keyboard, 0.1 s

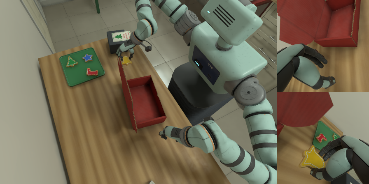R -36 646 558, -1 100 0, -99 -1 -13, 29, tips 13 17 104, 18 59 105, 3 58 105. L 162 630 145, 15 99 -7, 90 -17 -41, 32, tips 13 -16 104, 18 -62 106, 4 -61 106. Base. Camera 759, 4 87 48, 100 -5 0

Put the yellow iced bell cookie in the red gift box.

R> d13 r1 s21 x15
